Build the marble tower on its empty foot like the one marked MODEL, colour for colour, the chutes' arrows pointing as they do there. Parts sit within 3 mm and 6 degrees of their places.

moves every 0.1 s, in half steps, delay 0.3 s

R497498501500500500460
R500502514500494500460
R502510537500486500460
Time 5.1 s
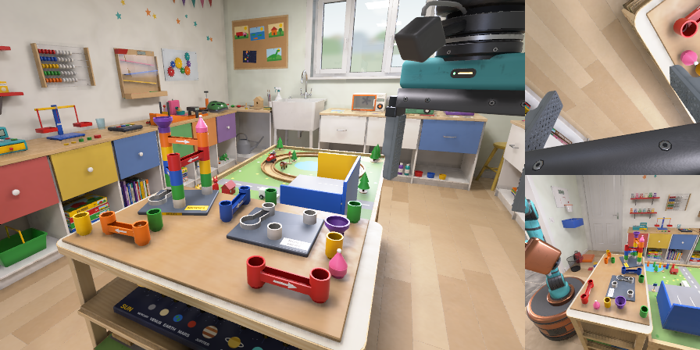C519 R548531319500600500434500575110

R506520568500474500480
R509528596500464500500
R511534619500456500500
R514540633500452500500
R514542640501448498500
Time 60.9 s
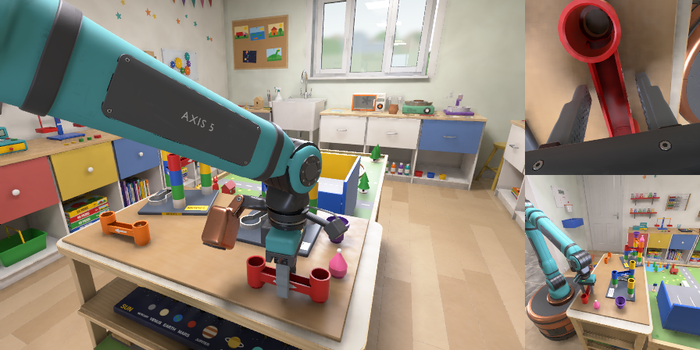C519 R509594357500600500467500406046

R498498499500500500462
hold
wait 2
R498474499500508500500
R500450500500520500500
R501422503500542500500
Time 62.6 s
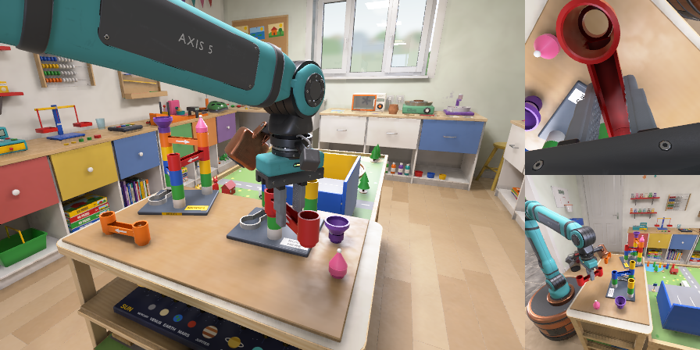C519 R511562368500600500405500468024

R518460609502598501500
R518472612500598500500
R517480613501596498500
R518490612501592498500
R517500603501586498500
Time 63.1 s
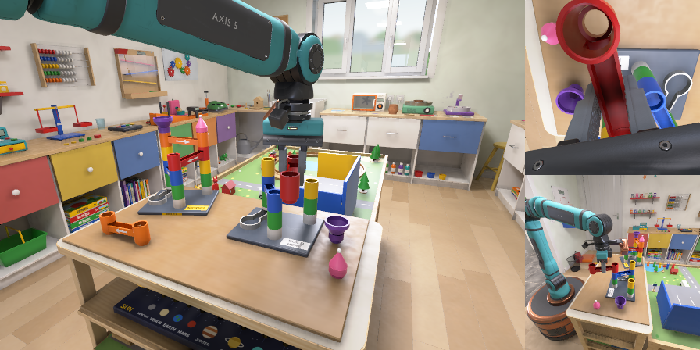C519 R515552390499600500407500537024

R513512582501574498500
R509518560500558500500
R503516535500538500500
hold
hold
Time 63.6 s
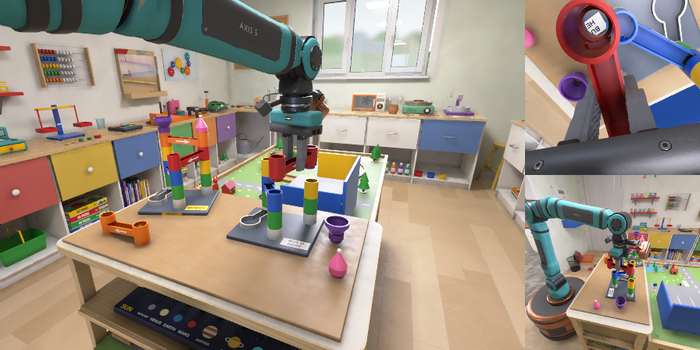C519 R518553407500600500435500576024

R500500500
hold
hold
hold
hold
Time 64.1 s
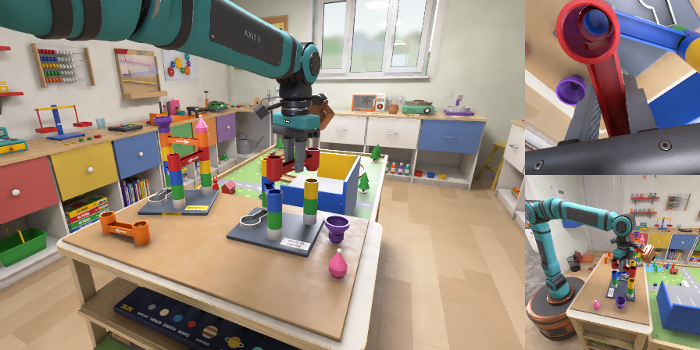C519 R518555409500600500442500581024

R499496497
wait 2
R499512497
R498526496503500499500
R498536496
R498534496
R499530497
R499526497
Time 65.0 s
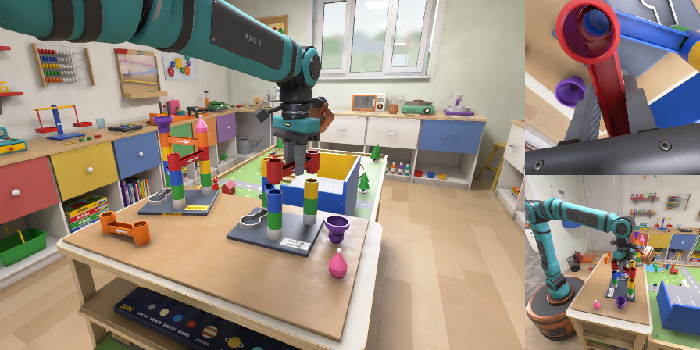C519 R518558409500600500442500581024

R499522497
R499516497
R498510499
hold
hold
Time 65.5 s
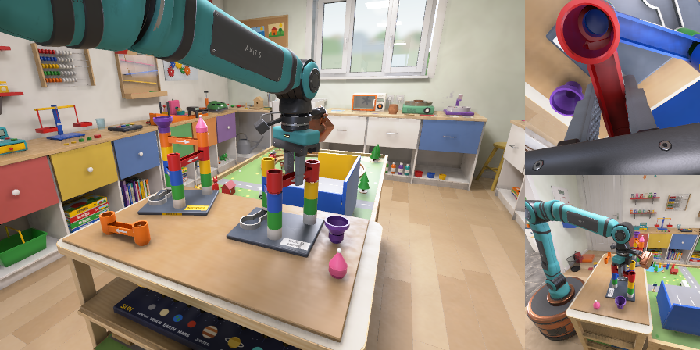C519 R518563409500600501442499581024

hold
R499500497500500500522
hold
hold
hold
hold
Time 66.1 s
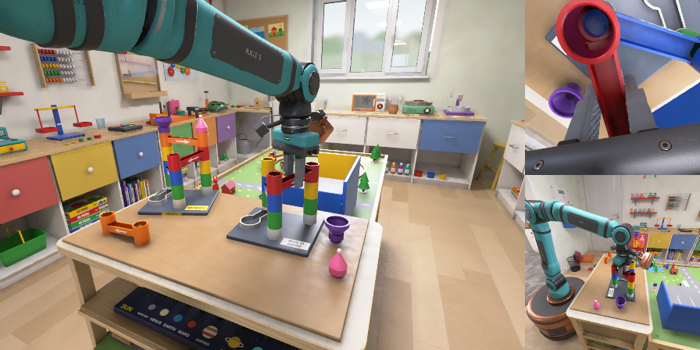C519 R518564409500600500442500581043

hold
R500470500
R496444500500498500500
R479412499500480500500
R456400495500460500500
R418416495500440500500
R383444493500426500500
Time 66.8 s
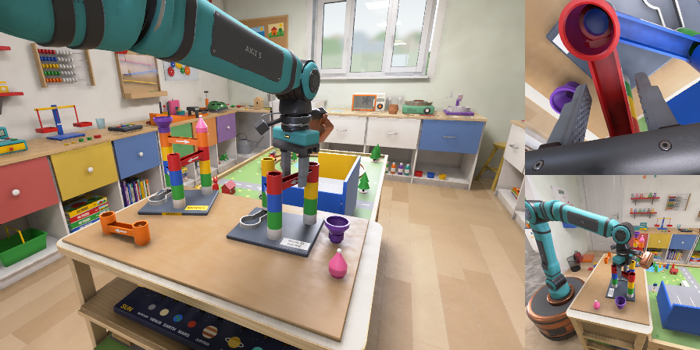C519 R518560409500600500441500581046

R358480492500420500500
R346502491500416500500
R342522491500416500500
R342532491502414501500
R342540491501414503500
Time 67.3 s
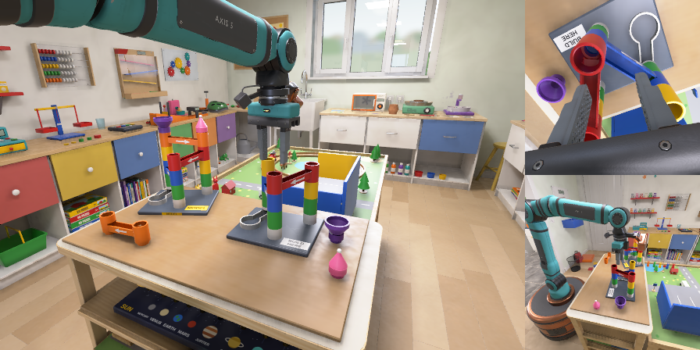C519 R500548408501600500414500551046

R343546492501414503500
R345548490499416502500
R346552491500416500500
R346552491502416501500
R346556491501414503500
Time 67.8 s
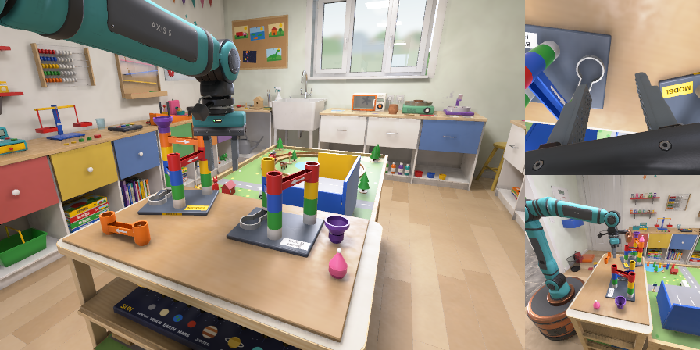C519 R470555407500600500400501496046

R346556491501414503500
R349558491499416502500
R353556491501420503500
R363552490501424503500
R384546492501436503500
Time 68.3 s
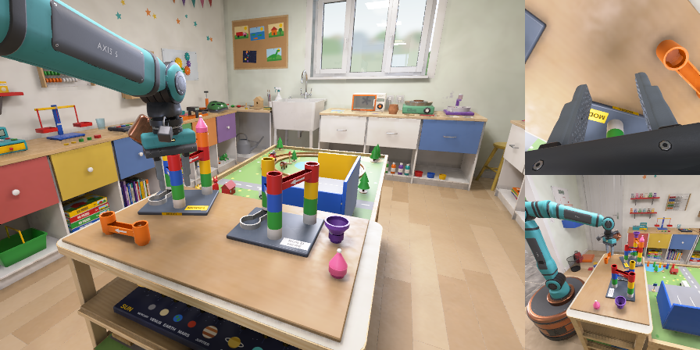C519 R442565406501600500417501444046

R407536493502448501500
R441524495500466500500
R466512497
hold
hold
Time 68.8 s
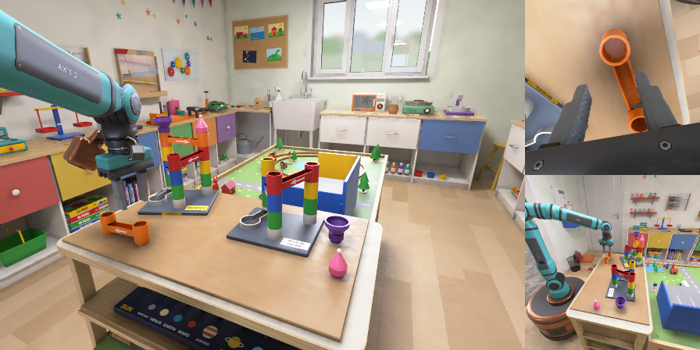C519 R419574404500600501450501413046

R499498497
hold
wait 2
R493520503
R487544506499500502500
R480566509
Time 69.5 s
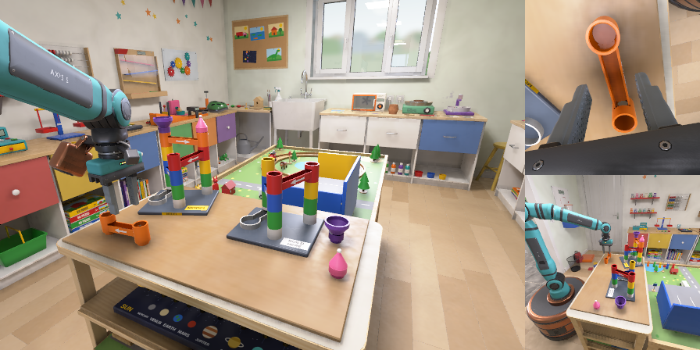C519 R416575404500600500455500411046

R477576509
R481572507
R486562503
R493548500
R497534501
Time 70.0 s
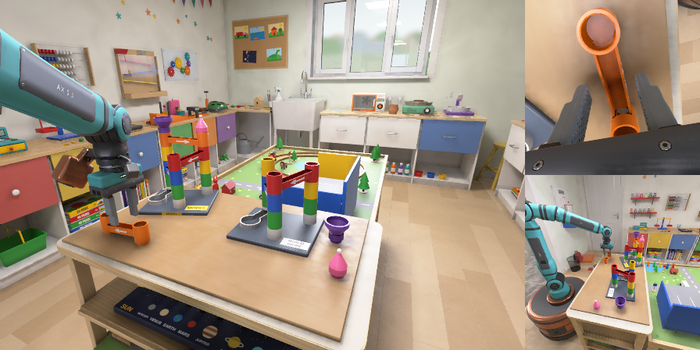C519 R413588406500600500455499411046

R498520499
R499510497
hold
R499500497502500501460
R501498498502500501460
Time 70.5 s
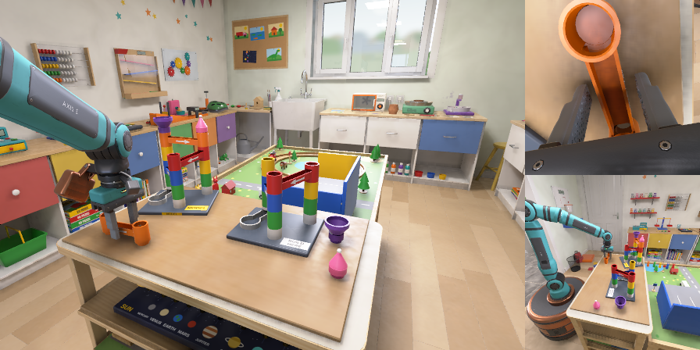C519 R412594407499600500455499411046

R501498498502500501460
R501496498500500500476
hold
hold
hold
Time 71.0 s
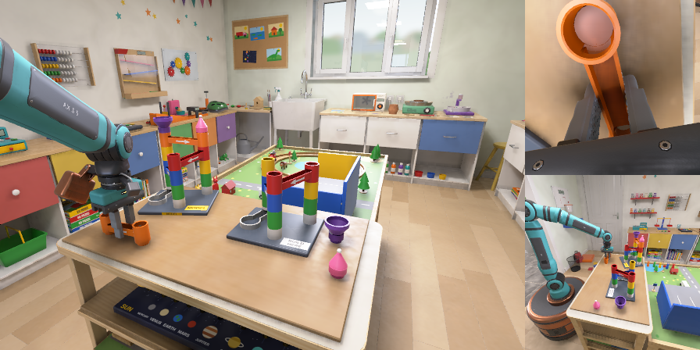C519 R412594407499600500455499411024

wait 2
R499474497501508498500
R501450498501520498500
R508418498500540500500
R519400500500560500500
R537388505500576500500
R552386508500586500500
R572390511500590500500
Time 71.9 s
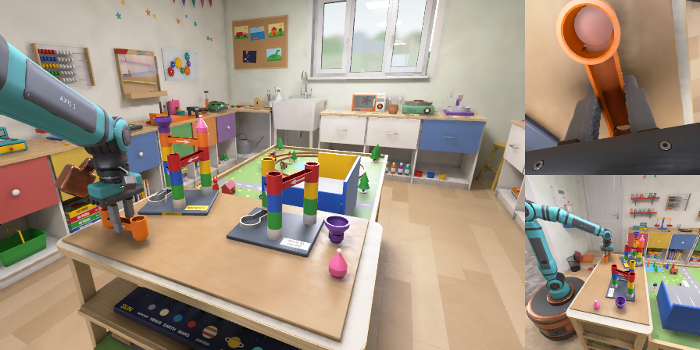C519 R413587407499600500444500417024

R586398510500592500500
R598410513500594500500
R606420513501594498500
R613428516499594497500
R618436516499594497500
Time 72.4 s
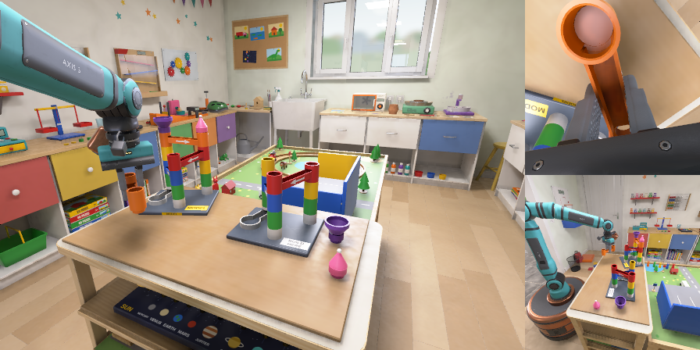C519 R424567409499600500408499460024

R622442517498594499500
R625448516498592499500
R625454516498592499500
R627460517499592497500
R628462519499594497500
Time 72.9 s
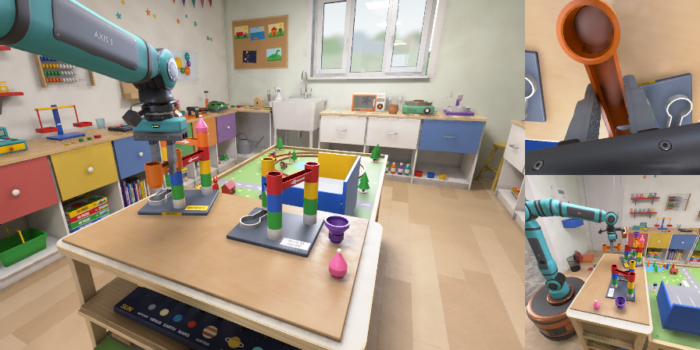C519 R448553413499600500404499527024

R630466520501594498500
R631470518501594498500
R631472518500594500500
R631474518498592499500
R633478519498592499500
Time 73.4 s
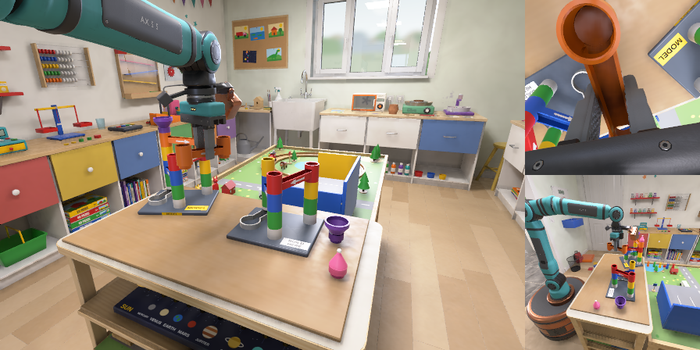C519 R470546416499600500433499574024

R635482520498592499500
R633484519498592499500
R628490519498590499500
R618494516499584497500
R598504513499572497500
